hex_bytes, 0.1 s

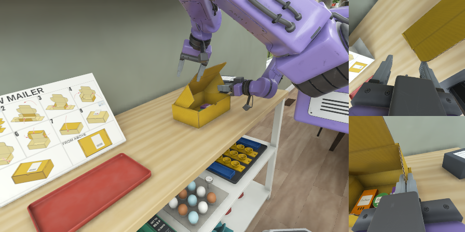R 195 314 930, -70 14 70, 70 -2 71, 6. L 37 191 747, -28 88 38, 95 32 -4, 65. Base. Camera 423, -4 43 90, 100 10 0

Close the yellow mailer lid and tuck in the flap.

800800800800800800FEC8627F07CF7B27CF8D0462800800800
